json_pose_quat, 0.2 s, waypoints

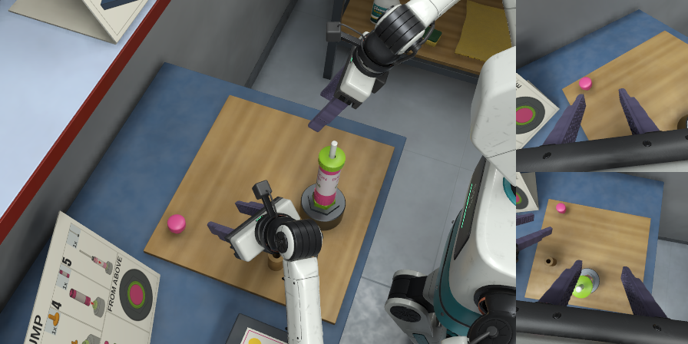R 450 -99 317, 39 1 -92, 3 -100 0, 71. L 563 109 162, 64 -33 -69, -45 -89 0, 61. Base. Camera 302 650 1239, 19 -52 -84, -93 -36 1
{"right": {"position": [0.450, -0.099, 0.317], "rotation": [0.003, -0.980, -0.013, -0.198], "gripper": 0.071}, "left": {"position": [0.563, 0.109, 0.162], "rotation": [0.092, 0.895, -0.215, 0.380], "gripper": 0.061}, "base": [0.000, 0.000, 0.000]}

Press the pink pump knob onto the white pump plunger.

{"right": {"position": [0.467, -0.117, 0.319], "rotation": [0.021, -0.968, -0.081, -0.236]}, "left": {"position": [0.603, 0.108, 0.133], "rotation": [0.073, 0.901, -0.167, 0.393]}}
